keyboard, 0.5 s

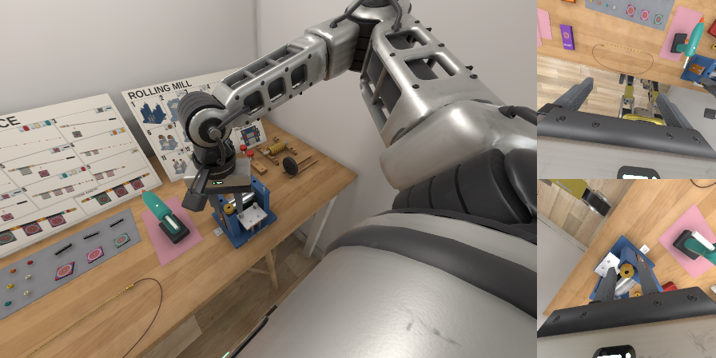R -88 330 231, 0 100 0, -100 0 -8, 36. L -353 113 18, 0 100 0, 76 0 64, 110. Base. Head -40 46. Camera 465, 0 72 69, 100 0 0

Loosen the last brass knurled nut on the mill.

R> e60
